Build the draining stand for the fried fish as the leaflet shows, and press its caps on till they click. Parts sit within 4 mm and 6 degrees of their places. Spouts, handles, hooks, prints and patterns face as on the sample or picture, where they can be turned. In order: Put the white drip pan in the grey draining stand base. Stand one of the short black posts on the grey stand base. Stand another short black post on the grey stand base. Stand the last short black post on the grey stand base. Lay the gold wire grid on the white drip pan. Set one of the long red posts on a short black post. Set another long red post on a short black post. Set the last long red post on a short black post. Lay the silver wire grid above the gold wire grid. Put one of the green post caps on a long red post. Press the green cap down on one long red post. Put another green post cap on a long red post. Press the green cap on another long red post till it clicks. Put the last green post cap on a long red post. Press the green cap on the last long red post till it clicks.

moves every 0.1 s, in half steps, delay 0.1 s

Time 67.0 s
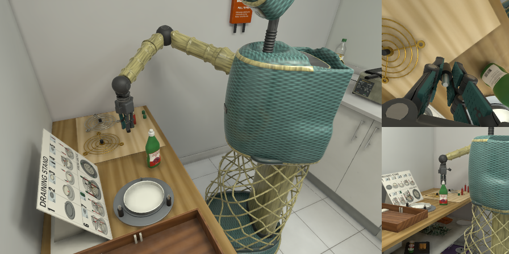C534 R418668504500600501589500454017e461575612

R512508420498466501500e467506437
R517508419500464500500e470506440
R521508421500464500500e472506441
R525508423498464501500e474506437
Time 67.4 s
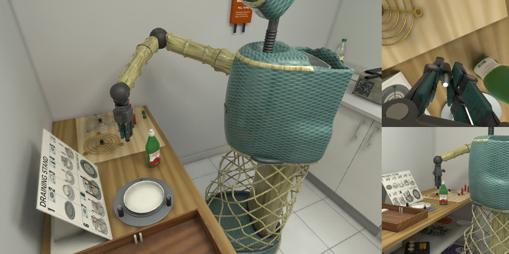C534 R422670487500600501598500479017e454576598

R529506425497464500500e478506441
R534504426499464498500e480506440
R539506423500464500500e479510436
R545512418500468500500e480510430
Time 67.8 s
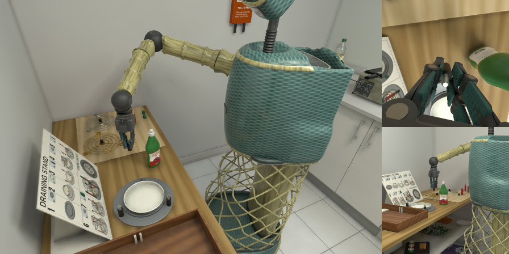C534 R428671470500600500600500507017e449577584

R550518414500472500500e481510422
R547528419498478501500e483516425
R538534431498486501500e486522435
R527534449499492498500e490522450
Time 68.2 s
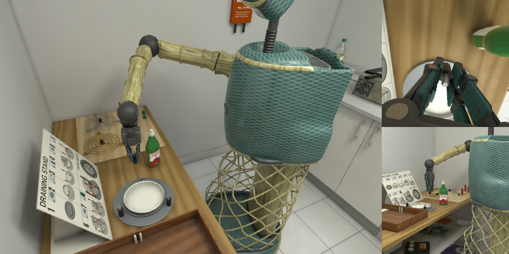C534 R438676452500600500596500526017e444580567

R518534461e493520460
R509524476e495516471
R506514485e498510487
R502506493e499504496
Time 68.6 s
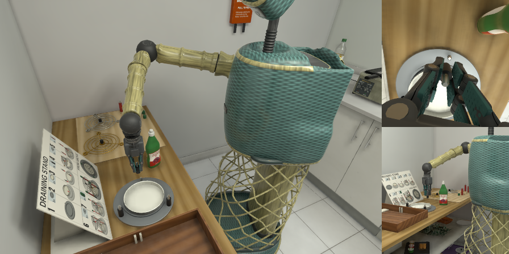C534 R442682444501600500596499529017e443584557

Re499504496
hold
hold
hold
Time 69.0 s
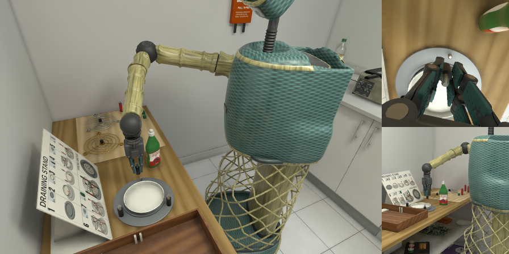C534 R442683444501600500596499529017e442585556

hold
R500498503
hold
hold
R500500500
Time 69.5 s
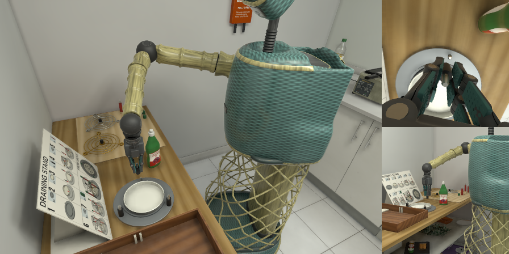C534 R442683444501600500596499529017e442585557

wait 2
R502506503
R505516506
R507528512500500503500
R508538517e498522511
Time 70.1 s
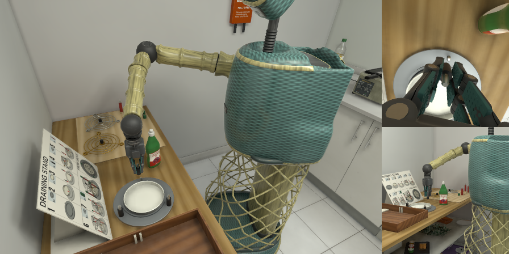C534 R442686445500600500596500529017e442585557

R507540512
R504536505
R500532500
R502530499e498522494
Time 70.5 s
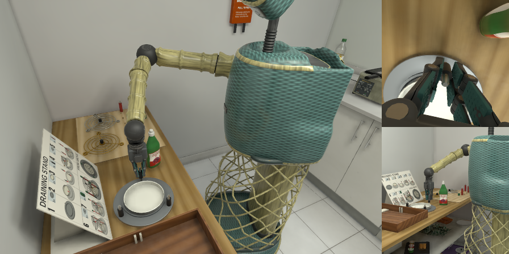C534 R443694448500600500596500528017e442590558

R500528500
R501530502
R500528500
R500522500
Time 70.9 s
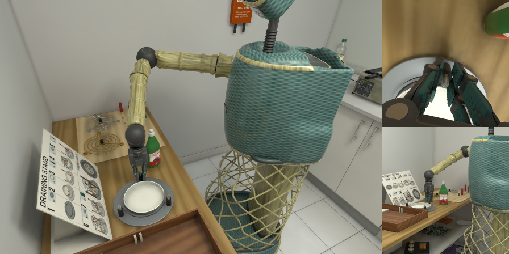C534 R443699448499600500596501529017e442593557

hold
hold
R502516499
R502512499
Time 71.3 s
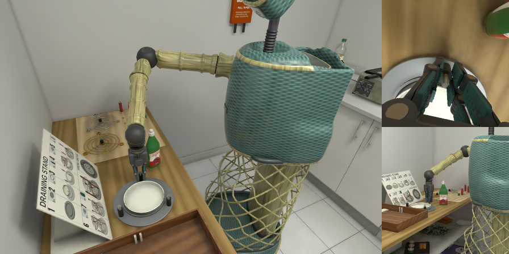C534 R443699448499600500596501529017e442593557

R502506499
R502504499500500500515
R502502499e500508503
hold
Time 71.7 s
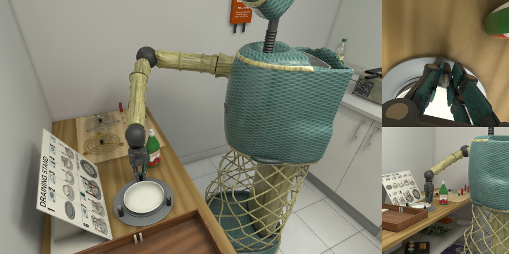C534 R443699447499600500596501529022e442592557

hold
R498496501
R500490500
R500478500
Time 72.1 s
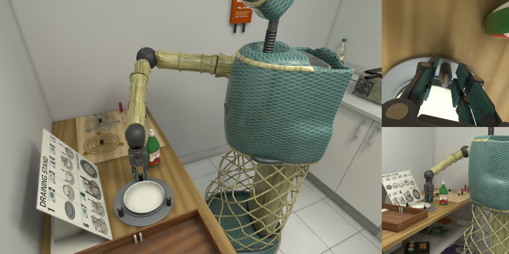C534 R443699447499600500596501529032e442593557

R500460500
R498446501e504470515
R492444509e505472519
R480450520502502499505e506474531
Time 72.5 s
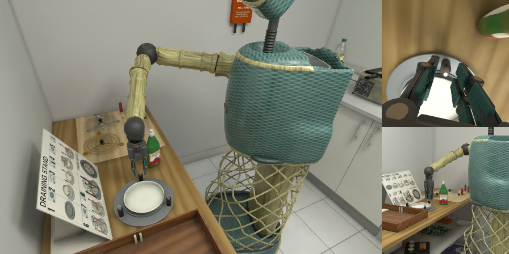C534 R443689448499600500596501529032e442588559

R459452539502508499500e508476544
R444456555500512500500e512476559
R434464568500518500500e514480565
R426470571500524500500e515486566
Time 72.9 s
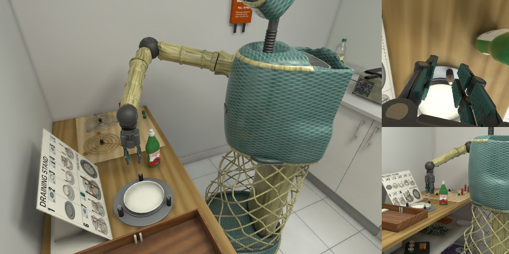C534 R433679457499600500597501522037e444583568

R424480573500528500500e515492559
R427490576500528500500e515496556
R425498577502528499500e514502552
R425504577502528499500e514506548
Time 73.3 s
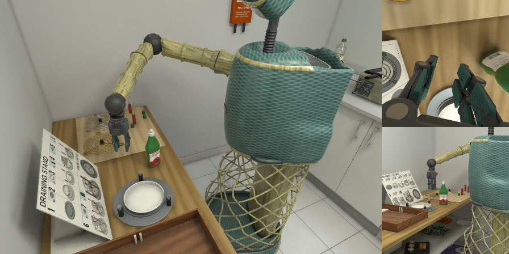C534 R417675474500600500600500501037e447581582

R427510576500526500500e513510543
R425512577501528502500e512510539
R425514577501528502500e510514533
R427516576501526502500e509512528
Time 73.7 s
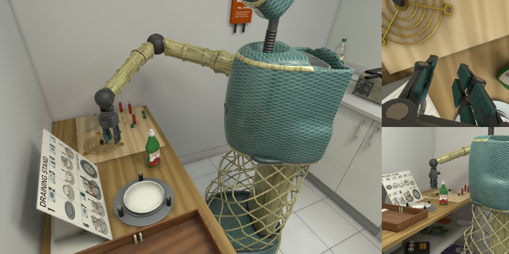C534 R400677491500600500598500480037e450583592

R427516576501526502500e509516528
R426512574500526500500e507516522
R431508568500520500500e506514518
R440506560501512502500
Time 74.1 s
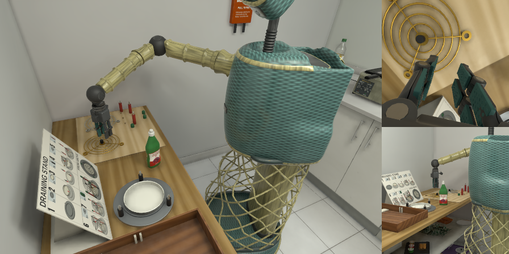C534 R383680508501600500592499461037e452586598

R452502549501506502500
R462500539501504502500
R475498524
R485500514
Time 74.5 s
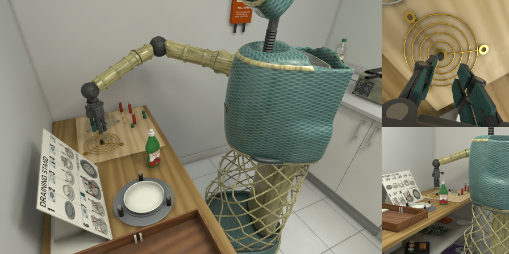C534 R373681518501600500590499457037e453588600

R492500506
hold
hold
R502498499
hold
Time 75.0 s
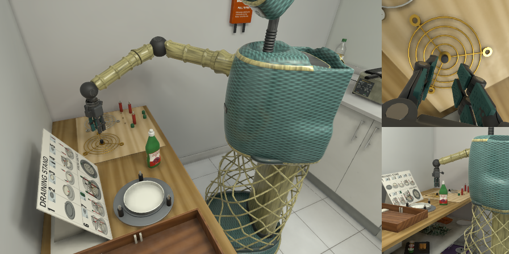C534 R372681519500600500590500457037e453588600

hold
R500508500e500514503
R500520500e498520501
R500538500
R501552502
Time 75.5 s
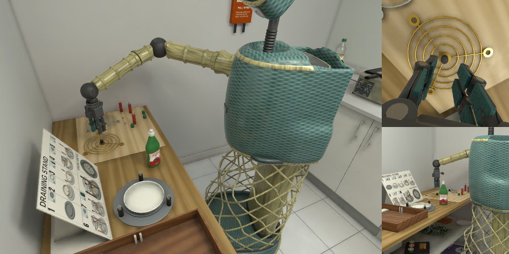C534 R372683519500600500590500457037e453590600

R501560502
R500560503e495534494
R500554503
R500544500
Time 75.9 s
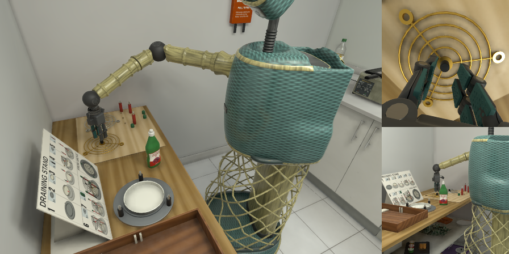C534 R372695520500600500590500457037e451596598

R500526497
R503516498
R502506499
hold
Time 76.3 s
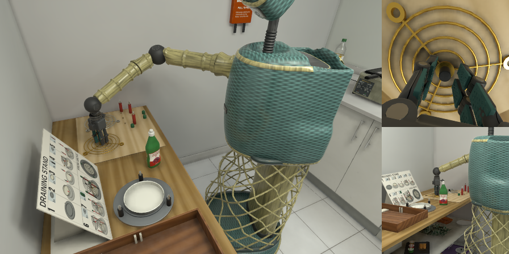C534 R372703520500600500590500457037e451599597

R500500500500500500463
hold
hold
hold
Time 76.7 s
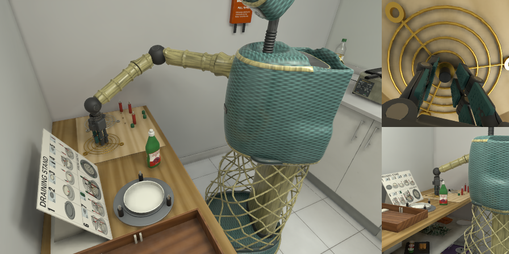C534 R372703520500600500590500457024e451600597

hold
hold
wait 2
R500488500
R500474500
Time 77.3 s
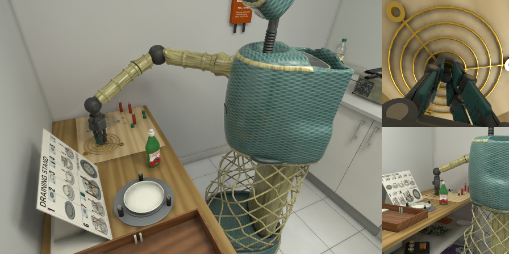C534 R372703520500600500590500457015e451600597

R500450497e506480511
R505428494e507468512
R509408488e508452511
R514400479500502500500e509446508
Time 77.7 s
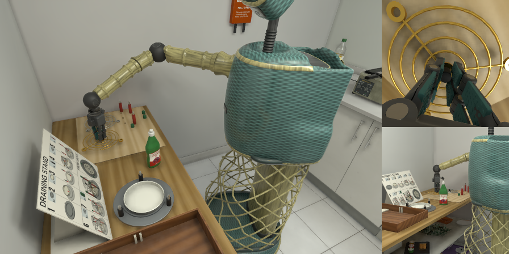C534 R372693519500600500590500457015e452595599

R523398467500504500500e506446501
R533404455e505450496
R541418441500504500500e502458489
R548430431500506500500
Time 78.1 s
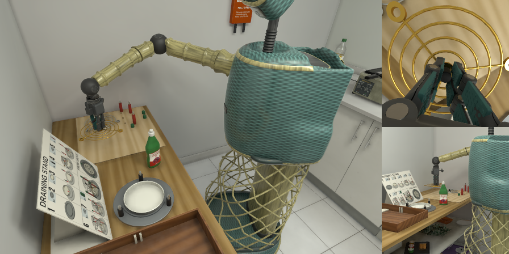C534 R377672513500600500589500455015e453583600

R555446423500506497500
R560458417500504497500e492468463
R561468411500504500500e490478460
R561478411500504500500e489484458
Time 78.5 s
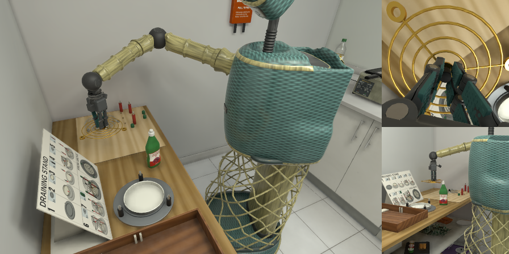C534 R389660496500600500587500452015e453574594

R561484411499504498500e487484450
R561490408499504498500e487484447
R563496407500506500500e486488442
R564502409500506500500e486492438
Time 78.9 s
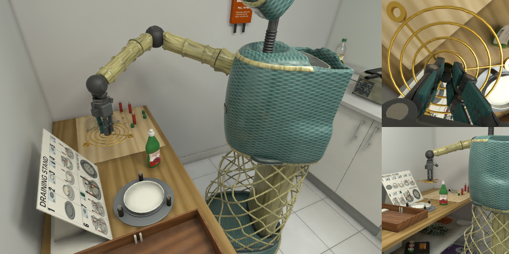C534 R402656477500600500586500449015e450571583

R562506410e487494437
R563510412499504498500e488498434
R567516414499506498500e489500433
R569518415498506501500e491500432
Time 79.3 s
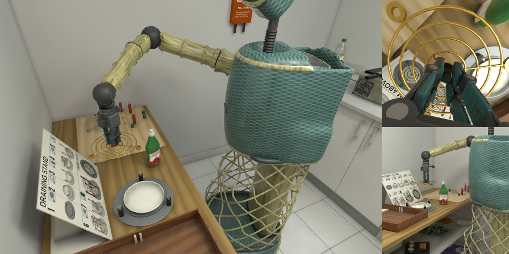C534 R416658457500600500584500445015e447569568

R571520418498504501500e492502430
R573524424500504500500e494506429
R576530427500504500500e495508431
R575534430e497512430
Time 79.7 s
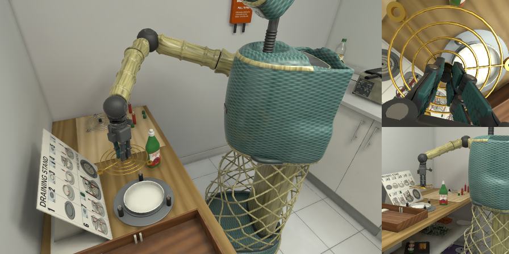C534 R432663439500600500581500442015e445570552

R568538438499502498500e498516434
R557542446e498522441
R543538457e499520453
R531534469e499520463
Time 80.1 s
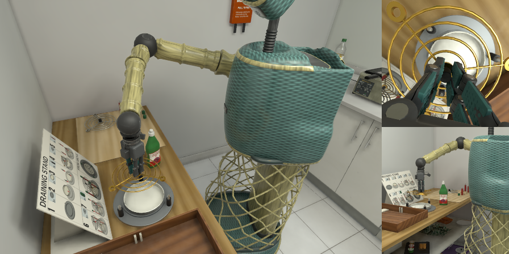C534 R447672425500600500580500440015e444573537

R520522480
R512512489
R504504495
R502500499
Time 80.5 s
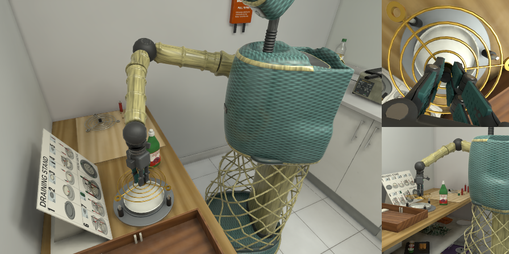C534 R452678420500600500580500440015e444576531

hold
hold
R500508500
R500520500
R498530501500500503500e498518494
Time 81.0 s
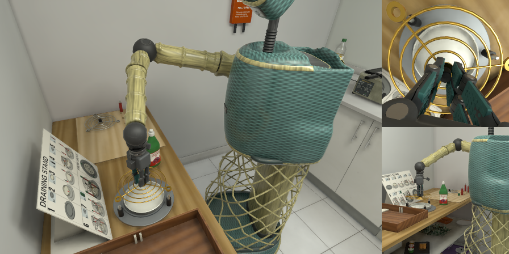C534 R452679420501600500580500440015e444577531

R497536500e496524495
R500534500
R502528499
R502526499
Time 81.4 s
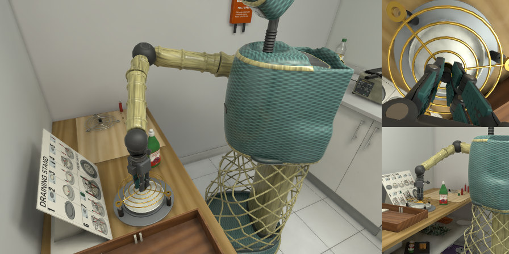C534 R451686420499600500580500440015e444581529

R500524500
R501520502
R501514502
R500506500e498512501
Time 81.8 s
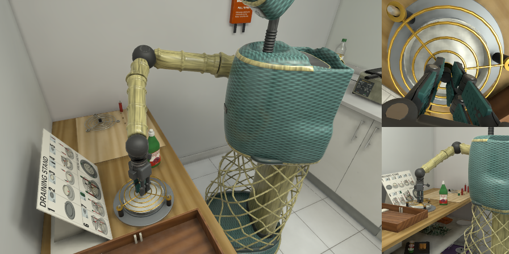C534 R451692420499600500580500440015e444584528

Re498510501
hold
hold
R500504500500500500517
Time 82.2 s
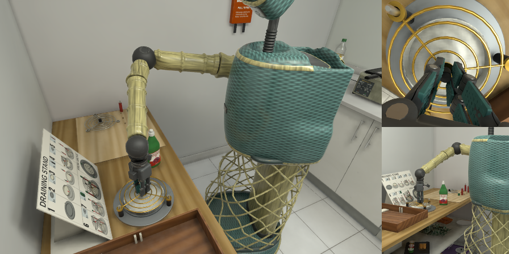C534 R451693420500600500580500440015e443585528

hold
hold
hold
R503496500
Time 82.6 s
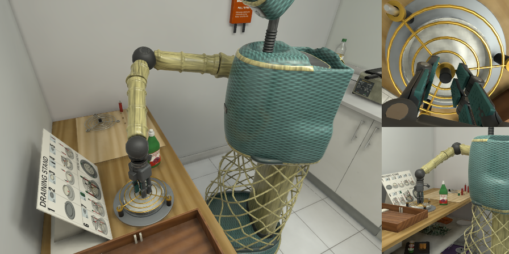C534 R451693420500600500580500440032e443586528

R501488502
R498478501
R498462504
R494448512500500500503e502472519
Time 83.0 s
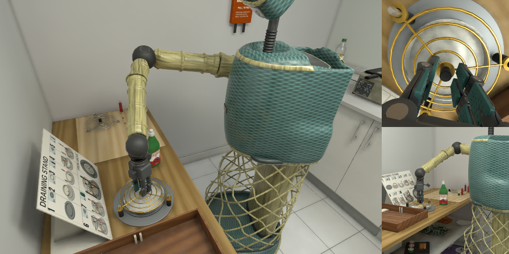C534 R451691420500600500580500440033e444584529

R480444533e501466544
R468450557e500468566
R458456577e500472583
R455464587e502478589
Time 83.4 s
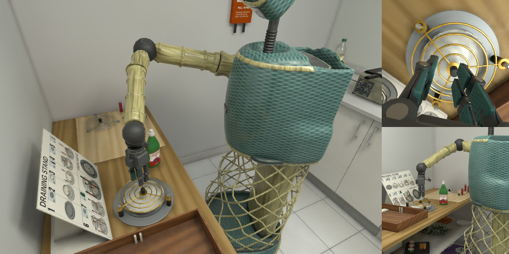C534 R447680427499600500580500441036e444576538

R453474591e505484592
R453478594e509484594
R454484598e511490594
R455486600e515494592
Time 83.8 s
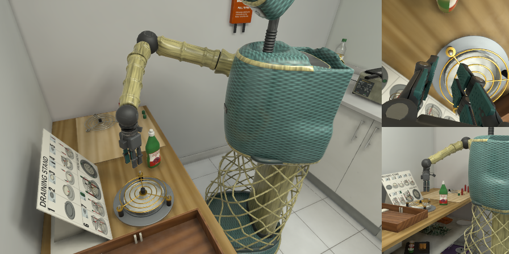C534 R437673447499600499580500441036e445572559

R458490600e518494589
R458492600e520498585
R462496599e523500586
R466498601e526502583
